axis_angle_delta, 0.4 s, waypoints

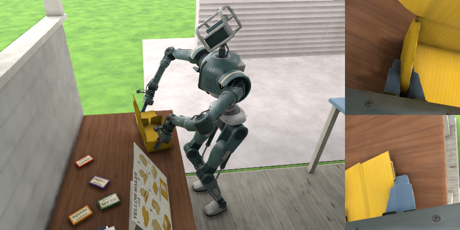R 478 -274 806, 52 33 -79, -1 -92 -39, 0. L 478 128 815, 51 -5 -86, 1 -100 7, 8. Base. Camera 741 1298 1839, -25 -79 -56, -95 30 0

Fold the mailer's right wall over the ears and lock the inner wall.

right position: 0.0 3.2 5.0; rotation: 1.00 -0.05 -0.03 7.7; gripper: 0.0
left position: -0.1 -0.2 0.0; rotation: 0.98 -0.01 -0.22 1.9; gripper: 0.0
base: 0.0 0.0 0.0
